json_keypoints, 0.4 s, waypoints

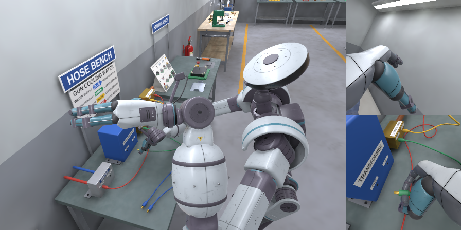R 743 -15 84, 52 32 -79, 1 -93 -37, 3, tips 22 40 133, 28 70 135, 9 56 79. L 568 493 754, 95 -16 -29, -27 -87 -41, 119, tips 21 14 152, 30 -130 154, 6 -130 154. Base. Camera 255 886 1058, 23 -79 -57, -97 -26 -4
{"right": {"points": [680.1, -53.5, 179.2, 743.0, -4.9, 88.6, 743.2, -26.0, 80.2], "thumb": [22.1, 39.8, 132.7], "index": [27.9, 70.3, 135.0], "middle": [9.0, 55.5, 78.8]}, "left": {"points": [454.9, 511.7, 788.4, 549.7, 432.5, 725.4, 587.1, 553.4, 783.0], "thumb": [21.4, 13.5, 151.9], "index": [29.9, -129.6, 153.6], "middle": [5.8, -130.1, 154.5]}, "base": [0.0, 0.0, 0.000]}

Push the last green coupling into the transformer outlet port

{"right": {"points": [723.9, -57.6, 143.2, 792.0, -14.9, 53.6, 790.0, -33.2, 45.6], "thumb": [27.3, 60.7, 122.7], "index": [31.1, 51.4, 123.0], "middle": [9.0, 55.6, 79.6]}, "left": {"points": [455.5, 511.7, 788.4, 550.1, 432.4, 725.3, 587.7, 553.2, 782.7]}, "base": [0.1, -0.1, 0.000]}
